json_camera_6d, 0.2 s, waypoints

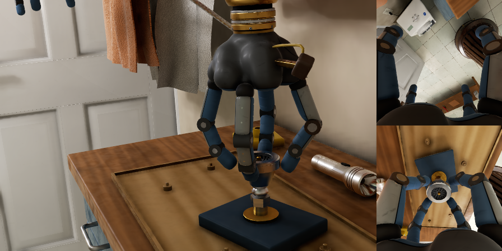R 100 47 722, 7 96 25, -93 -3 36, 64, tips 0 -42 179, 42 0 179, 0 41 179, -41 0 179. L -404 -299 1269, 14 96 23, 45 15 -88, 195, tips 0 110 179, 110 0 179, 0 -110 179, -110 0 179. Camera 355, -7 -96 -26
{"right": {"position": [0.100, 0.047, 0.722], "rotation": [-0.351, 0.262, -0.899, -0.934, -0.026, 0.357], "gripper": 0.064, "thumb": [0.000, -0.042, 0.179], "index": [0.042, 0.000, 0.179], "middle": [0.000, 0.041, 0.179], "ring": [-0.041, 0.000, 0.179]}, "left": {"position": [-0.404, -0.299, 1.269], "rotation": [0.880, -0.232, 0.414, 0.452, 0.145, -0.880], "gripper": 0.195, "thumb": [0.000, 0.110, 0.179], "index": [0.110, 0.000, 0.179], "middle": [0.000, -0.110, 0.179], "ring": [-0.110, 0.000, 0.179]}}

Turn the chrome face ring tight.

{"right": {"position": [0.100, 0.048, 0.722], "rotation": [-0.330, 0.265, -0.906, -0.941, -0.015, 0.338], "gripper": 0.064, "thumb": [0.000, -0.042, 0.178], "index": [0.042, 0.000, 0.178], "middle": [0.000, 0.041, 0.179], "ring": [-0.042, 0.000, 0.178]}, "left": {"position": [-0.405, -0.299, 1.269], "rotation": [0.880, -0.232, 0.414, 0.452, 0.145, -0.880], "gripper": 0.195, "thumb": [0.000, 0.110, 0.179], "index": [0.110, 0.000, 0.179], "middle": [0.000, -0.110, 0.179], "ring": [-0.110, 0.000, 0.179]}}
